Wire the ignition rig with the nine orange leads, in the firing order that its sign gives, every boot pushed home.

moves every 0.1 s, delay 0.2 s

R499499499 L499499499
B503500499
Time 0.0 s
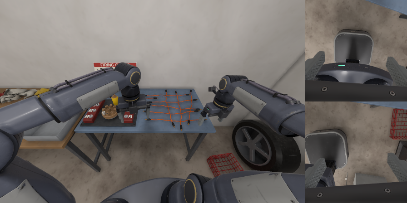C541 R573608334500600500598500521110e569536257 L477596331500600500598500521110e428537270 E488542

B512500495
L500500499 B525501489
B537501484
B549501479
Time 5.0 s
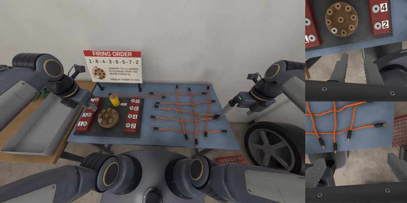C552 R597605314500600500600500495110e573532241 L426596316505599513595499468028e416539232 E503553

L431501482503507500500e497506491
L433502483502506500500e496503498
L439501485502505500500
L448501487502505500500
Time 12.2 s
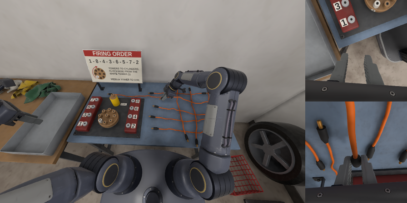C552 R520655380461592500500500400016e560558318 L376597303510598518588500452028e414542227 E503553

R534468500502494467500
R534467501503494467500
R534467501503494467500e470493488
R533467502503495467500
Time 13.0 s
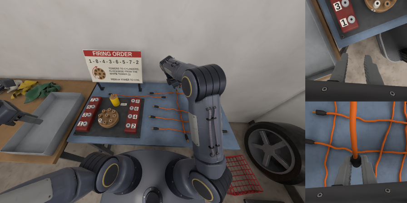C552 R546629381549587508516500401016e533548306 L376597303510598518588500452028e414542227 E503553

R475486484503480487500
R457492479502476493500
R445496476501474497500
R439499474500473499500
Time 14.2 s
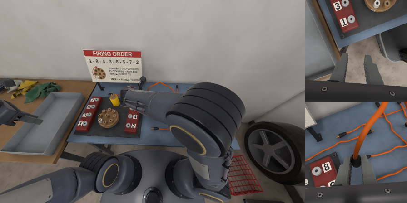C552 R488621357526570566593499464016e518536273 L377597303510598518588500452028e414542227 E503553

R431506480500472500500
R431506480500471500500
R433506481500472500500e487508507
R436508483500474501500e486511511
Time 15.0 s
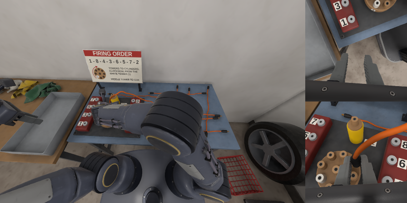C552 R433628343475571566593499537016e507542274 L377597303510598518588500452028e415542227 E503553

R485525521500498501500
R491520519
R495513513
R498507508
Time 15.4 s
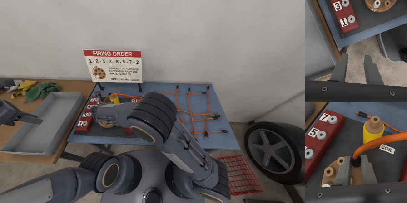C552 R423638349469571563589499545016e499551281 L377597303510598518588500452028e415542227 E503553

hold
hold
R501499499
hold
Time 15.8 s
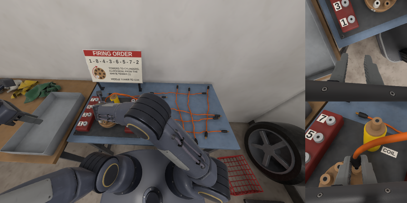C552 R422641353469571564589499545016e496554284 L377597303510598518588500452028e415542227 E503553

R501500499
R501503498501499500500
R502506496
R501507496
R501507498
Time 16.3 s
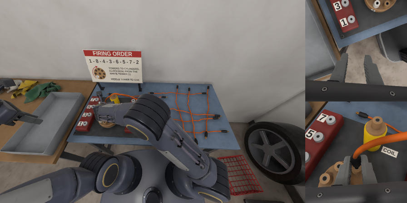C552 R421642352468570564589499546016e495555283 L377597303510598518588500452028e415542227 E503553

R501509500
R501510500
R501508499
hold
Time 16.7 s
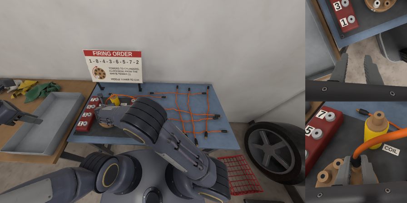C552 R421645352468570564589499545016e493556282 L377597303510598518588500452028e415542227 E503553

hold
hold
R501508500498500499500
R501513500
R501516500498500499500
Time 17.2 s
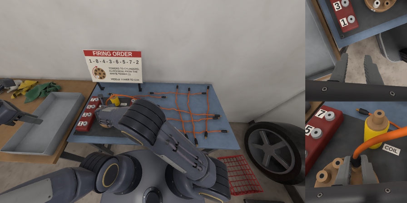C552 R421646352468570564589499545016e492557281 L377597303510598518588500452028e414542227 E503553

R501518500
R501518500497500499500
R501514500
R501508500498499499500
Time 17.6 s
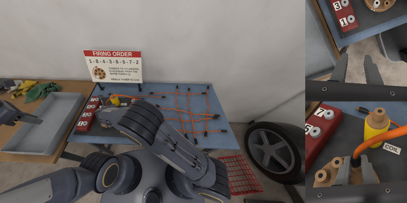C552 R421648352468570564589499545016e491558282 L376597303510598518588500452028e414542228 E503553

R501502499500499500500
R501499499
R501497499501500500500
hold
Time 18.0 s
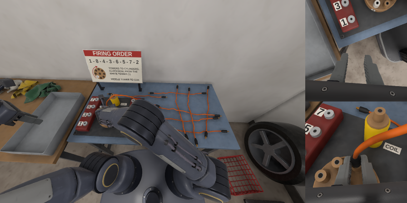C552 R421647352468570564589499545016e492557281 L377597303510598518588500452028e414542227 E503553

hold
R501498499500500500512
R501499499
hold
hold
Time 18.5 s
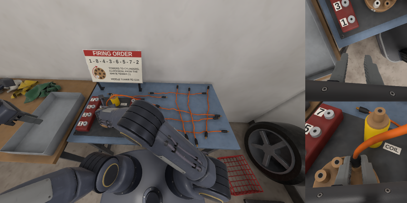C552 R422647352468570564589499545016e492557281 L377597303510598518588500452028e415542227 E503553

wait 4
R501500500
hold
R502500500
hold
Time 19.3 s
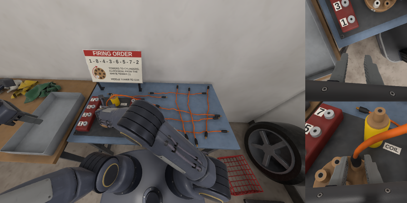C552 R422648352468570564589499545028e492557281 L377597303510598518588500452028e415542227 E503553

hold
hold
R502495496
R504490493
R507482487
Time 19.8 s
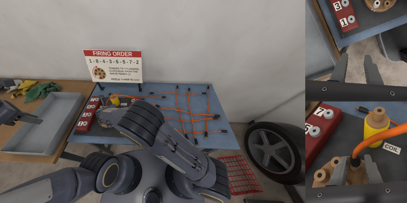C552 R422648352468570564589499545028e492557281 L377597303510598518588500452028e415542227 E503553

R510476483 L502499500
R512469478 L508499502500497500500
R517467476 L515500506499493501500
R526471476499500499500e532473490 L526502511498487501500
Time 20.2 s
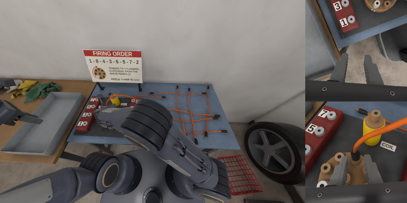C552 R425640346468570564589499545028e496552277 L377597303510598518588500453028e415542227 E503553

R535476477497500499500 L537503517497481501500
R548484481496501498500 L548504522497475501500
R557490482495501498500 L554504525496472501500
R563494482495502497500 L557504526496470500500
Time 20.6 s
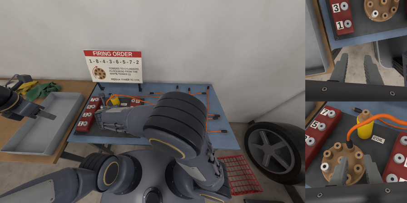C552 R436628337468571562589499546028e509541272 L389598309505598517596500473028e417541227 E503553

R567495482495502497500 L559504527496469499500
R568496483494501497500 L558504526496470499500
R569496483494501497500 L559504526496469499500
R569496483494501497500 L560505526496469498500
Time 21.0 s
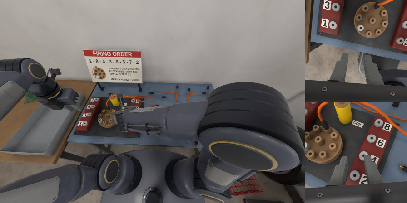C552 R461626329472576558590499544028e528532268 L412600320498599511599500514028e420537234 E503553

R567497482494502497500 L559505525497470497500
R568496482494502497500 L559504526497470497500
R567496482494501497500 L559504526497470497500
R567496483494501497500 L559504526498470497500
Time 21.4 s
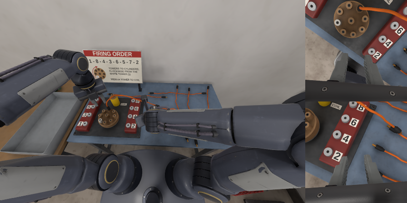C552 R489624322476582552590500543028e555528263 L436602330497600504584500555028e419533250 E503553

R567496482494502497500 L559504526498469496500
R568496482494502497500 L560504526498469496500
R566496482494501497500e556537455 L559504526499470496500
R567495482494501496500e552544454 L559504527499470496500
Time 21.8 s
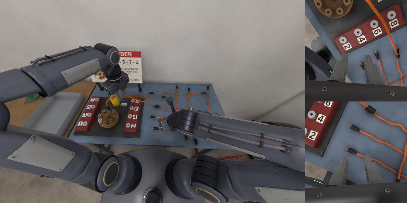C552 R516623314479587545591500541028e582534249 L460604341501600499553500585028e422533272 E503553

R567495482494501496500e544549453 L557504526500470495500
R567495482494502497500e533551452 L552504524500473495500e530506530
R568495481494502497500e524550453 L545503521500477496500
R567495481494502497500e513544459 L531501515501483497500
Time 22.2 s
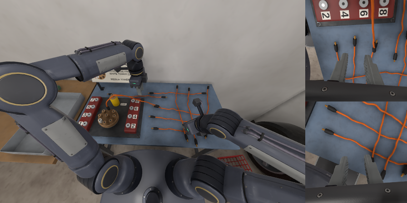C552 R544621307483591538591500541028e603552230 L485606352507600499514500599028e432535290 E503553

R567495482494501496500e506539464 L519501510501489498500
R568495481494501496500e500532469 L508500505501494499500
R567495482494502496500e497524476
R568494482494502497500e496518481 L499499499
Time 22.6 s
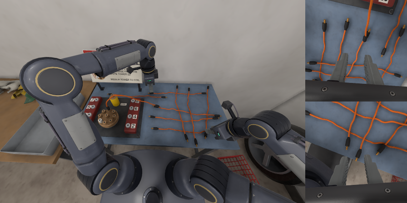C552 R571619300486594531592500539028e610572212 L497607358510600501492500600028e441537298 E503553

R566494482494502497500e496512487
R561495483494502497500e497507492
R552496485495502497500e498503496
R538496489496501497500e499499499
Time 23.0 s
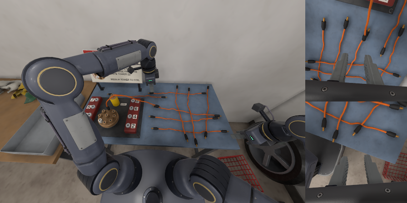C552 R598617293490597524593501538028e609581204 L497607358510599501491500600028e441538298 E503553

R525496493e500499500
R512498496
hold
hold
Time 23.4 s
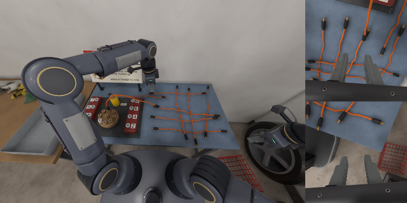C552 R612616289492598520593500537028e609582203 L497607358510599501491500600028e441538298 E503553

hold
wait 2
R498498499 L498499499
R497498499
L497499499
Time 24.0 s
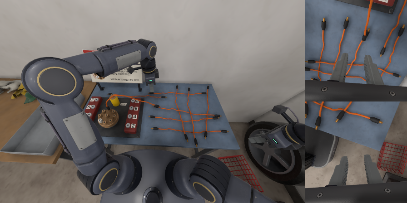C552 R612616289492598520593500537028e609582203 L497607358510599501491500600028e441538298 E503553

hold
hold
hold
L501506501
L503515503500500501500
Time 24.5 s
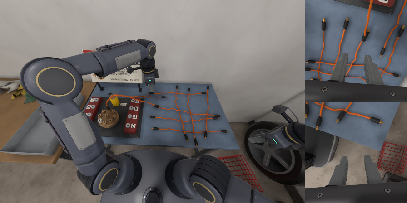C552 R612616289492598520593500537028e609582203 L497607358510599501491500600028e441537298 E503553

L506527507499500502500
L510538510500500502500
L513549513500500503500
L514556515500501504500
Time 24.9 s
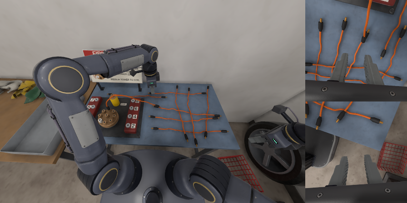C552 R612616289492598520593500537028e609582203 L499615361508600500491500600028e443539301 E503553

L515558515500501504500
L514556514500500504500e525527530
L511551512500500503500
L508543510500500502500
